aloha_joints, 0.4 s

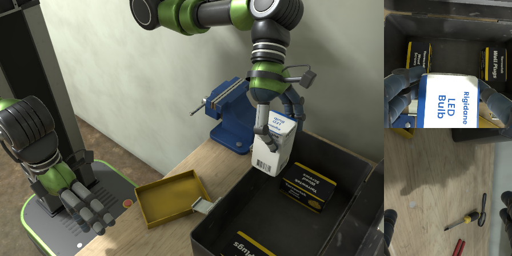R joints 0 3 110 0 -103 0, 597 -221 115, 76 0 -65, 65 0 76, 126, tips 0 -75 146, 12 74 147, -12 74 147. L joints -4 46 66 39 -86 89, 805 110 244, 42 -1 -91, -2 -100 0, 56, tips 0 37 145, 12 -36 146, -12 -35 147. Torso joints 726. Camera 986 -370 713, -48 55 -68, 76 65 -1
[-0.062, 0.807, 1.146, 0.682, -1.502, 1.560, 0.44, 0.000, 0.037, 0.145, 0.012, -0.036, 0.146, -0.012, -0.035, 0.147, 0.002, 0.058, 1.915, 0.002, -1.806, 0.001, 1.00, 0.000, -0.075, 0.146, 0.012, 0.074, 0.147, -0.012, 0.074, 0.147, 0.726]

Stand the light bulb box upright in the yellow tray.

[-0.149, 0.643, 1.434, 0.715, -1.644, 1.585, 0.33, 0.000, 0.025, 0.143, 0.012, -0.024, 0.144, -0.012, -0.024, 0.145, 0.002, 0.058, 1.914, 0.003, -1.806, 0.001, 1.00, 0.000, -0.075, 0.146, 0.012, 0.074, 0.147, -0.012, 0.074, 0.147, 0.726]
